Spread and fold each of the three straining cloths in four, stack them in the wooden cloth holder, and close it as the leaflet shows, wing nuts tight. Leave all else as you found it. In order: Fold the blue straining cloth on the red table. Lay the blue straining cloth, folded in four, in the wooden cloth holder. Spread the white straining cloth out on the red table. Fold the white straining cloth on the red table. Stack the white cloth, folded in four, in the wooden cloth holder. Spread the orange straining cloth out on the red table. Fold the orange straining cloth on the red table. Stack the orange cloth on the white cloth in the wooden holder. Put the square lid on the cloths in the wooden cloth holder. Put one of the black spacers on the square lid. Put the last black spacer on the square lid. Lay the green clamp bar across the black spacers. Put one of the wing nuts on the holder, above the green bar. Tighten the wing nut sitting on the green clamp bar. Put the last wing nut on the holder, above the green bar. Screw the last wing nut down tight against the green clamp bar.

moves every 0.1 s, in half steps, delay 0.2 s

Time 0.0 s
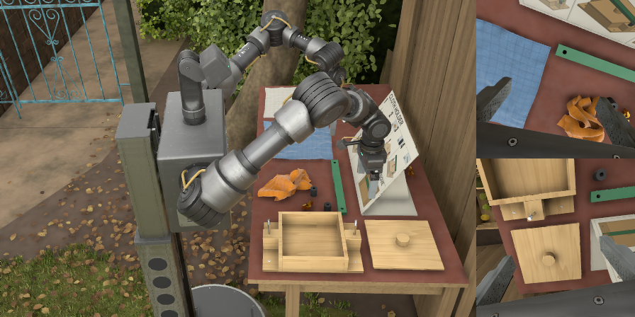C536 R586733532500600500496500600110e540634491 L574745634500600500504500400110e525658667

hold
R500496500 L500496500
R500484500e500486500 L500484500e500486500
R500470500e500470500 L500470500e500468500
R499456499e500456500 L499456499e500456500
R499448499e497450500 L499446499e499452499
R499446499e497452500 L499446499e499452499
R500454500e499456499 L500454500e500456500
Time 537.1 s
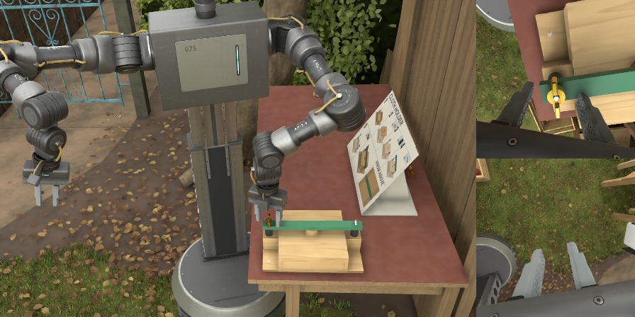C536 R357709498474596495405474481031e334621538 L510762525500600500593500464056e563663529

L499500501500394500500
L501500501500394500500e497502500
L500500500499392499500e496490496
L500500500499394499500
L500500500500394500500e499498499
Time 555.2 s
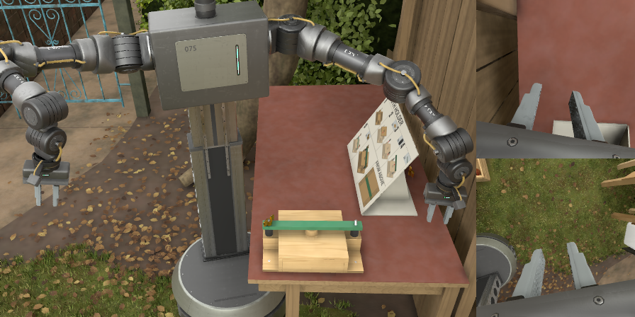C536 R357709497474596495405474481031e334621538 L642765522497600500402497519037e612665566

L530512550500488503500
L519510535500492503500
L510504518
hold
hold
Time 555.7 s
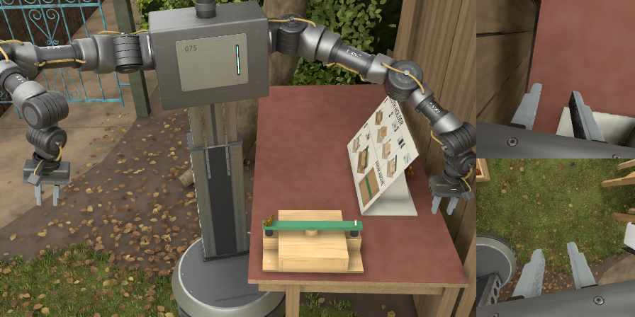C536 R358709498474596495405473481031e334621538 L650768535493600500401493507037e615668573

hold
L499500516
L501502534500500503500
L504502556
L503504569500500503500
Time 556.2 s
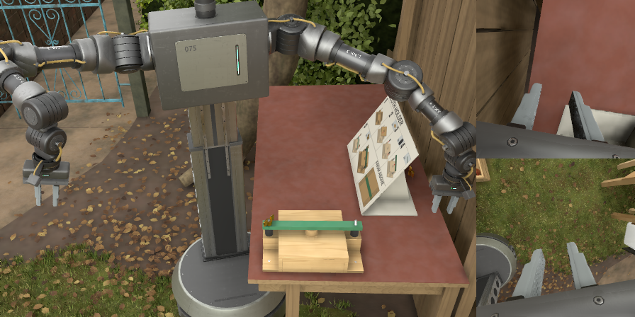C536 R357709497474596495405474481031e334621538 L650768537493600500401493507037e616668575

L503502575500500503500e534480571
L503504575500500506497e526480563
L502502574
L502504574502500504500
L503504575502500504500
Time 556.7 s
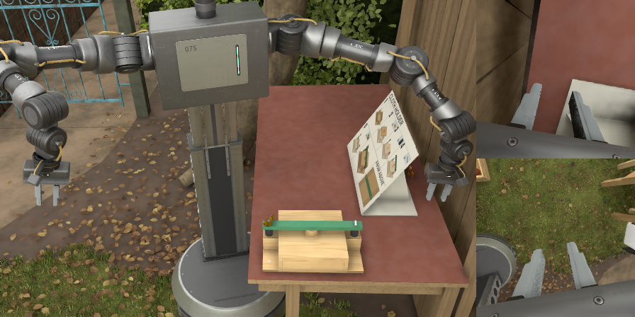C536 R358709498474596495405473481031e334621538 L651769554490599500401490507037e624664591

L505504576500500506500
L503502578
L503502578500500503500
L502502579500500503500
L502502576499500504500
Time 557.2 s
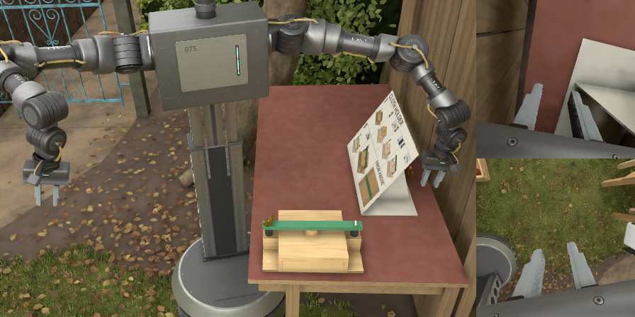C536 R358709498474596495405474481031e334621538 L652770573486599501401486507034e627661606

L502504571
L502504568500500503497
L502506562501500501497
L500508558501500501500
L500510555
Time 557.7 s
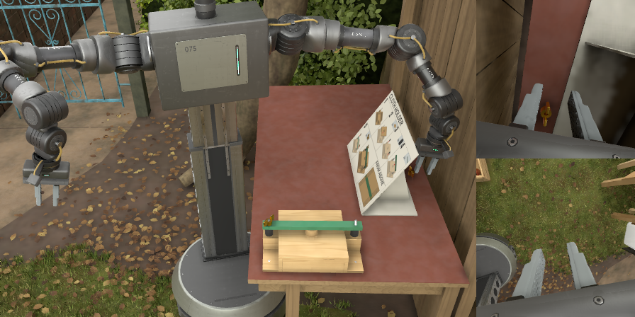C536 R358709498474596495405474481031e334621538 L653771592484599500402484507034e628657619

L501512551
L501516548
L500518544
L499514533
L499510524
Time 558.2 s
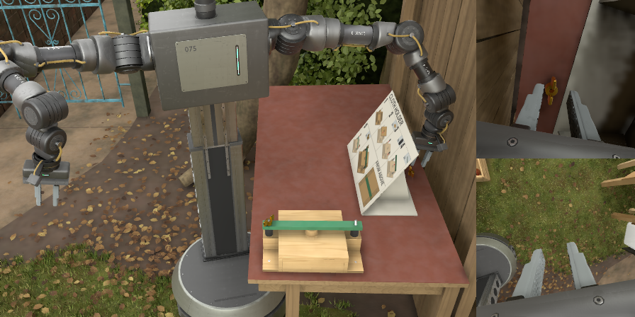C536 R358709498474596495405474481031e334621538 L653774607483599501402483507031e628656625

hold
hold
hold
L499510499500498503500
L499522499
